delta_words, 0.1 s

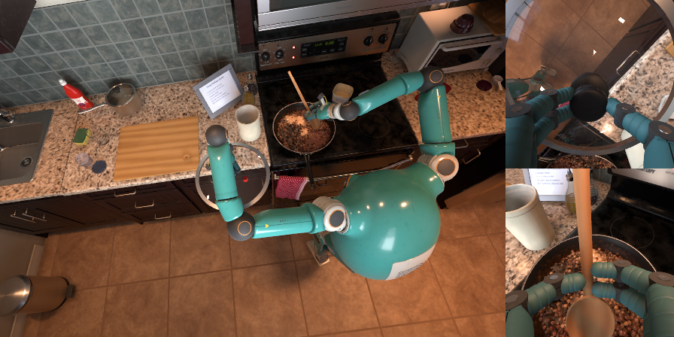R 187 931 735, -53 65 55, 72 -1 70, 5, tips 0 -13 129, 12 9 130, -12 9 130. L -165 881 431, 1 100 0, -69 1 73, 33, tips 0 26 145, 12 -24 146, -12 -24 146. Base. Camera 1124, -7 90 43, 100 8 0

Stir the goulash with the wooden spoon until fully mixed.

R right 1 up 1 tipaway 0 close 5t500517488i500485491m500486491 L right 1 up 3 close 15t500471488i500524491m500525489 B500500500
